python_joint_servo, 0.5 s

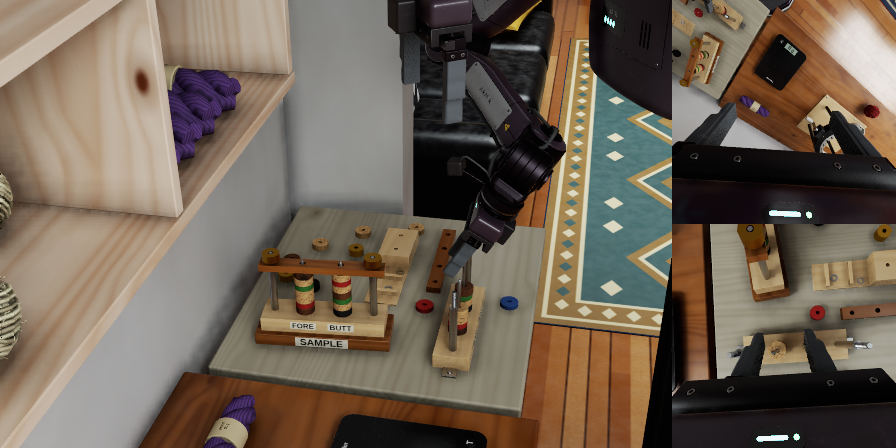R joints 36 35 -105 114 53 -95 -102, 340 -109 154, 43 -26 -87, -53 -85 0, 46. L joints 148 22 -133 89 -78 52 142, 505 176 585, 0 0 -100, 0 100 0, 110. Torso joints 930. Base. Camera 902 1121 1014, -25 -83 -50, -95 31 -4
right.servo_j([0.625, 0.605, -1.835, 1.986, 0.920, -1.656, -1.787])
right.gripper.move(0.046)
left.servo_j([2.576, 0.375, -2.329, 1.551, -1.358, 0.906, 2.478])
left.gripper.move(0.110)
torso.move(0.930)
base.move(0.000, 0.000, 0.000)

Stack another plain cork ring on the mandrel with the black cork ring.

right.servo_j([0.137, 0.840, -1.302, 2.045, 0.881, -1.361, -2.086])
left.servo_j([2.575, 0.377, -2.329, 1.553, -1.357, 0.904, 2.479])
